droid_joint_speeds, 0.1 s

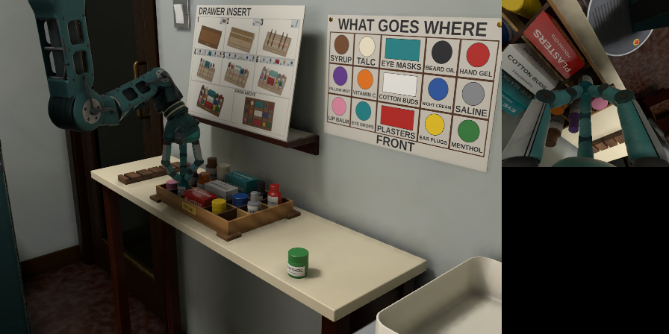R joints -35 -4 105 -40 -97 -101, 346 102 903, -2 0 -100, -63 78 1, 10, tips 0 -13 151, 12 7 151, -12 7 151. Torso joints 826. Base. Camera -54 -1131 1335, 41 86 -31, 90 -44 -1

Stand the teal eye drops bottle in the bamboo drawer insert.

[0.00, 0.00, -0.16, 0.01, 0.13, 0.10, 1.00, 0.000, 0.000, 0.000, 0.000, 0.000, 0.000, 0.000, 0.000, 0.000, 0.000, 0.000, 0.000, 0.00]
